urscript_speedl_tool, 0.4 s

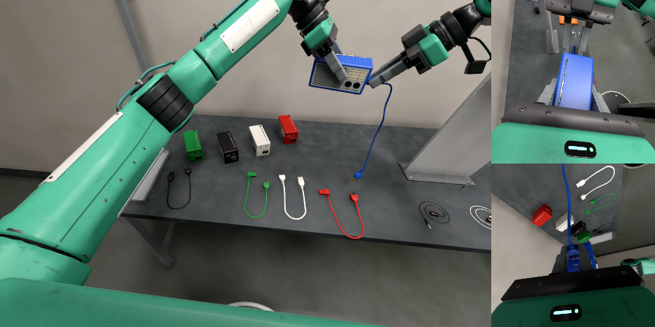R 318 224 484, -57 79 23, -37 0 -93, 21. L 239 208 504, 66 70 -26, -37 0 -93, 60. Camera 611, 0 74 67, 100 0 0

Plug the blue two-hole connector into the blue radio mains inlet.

speedl(in_tool([0.004, -0.001, -0.002, 0.00, 0.00, 0.00]), a=5) # right
rq_move(255) # right
speedl(in_tool([0.000, 0.000, 0.000, 0.00, 0.00, 0.00]), a=5) # left
rq_move(140) # left
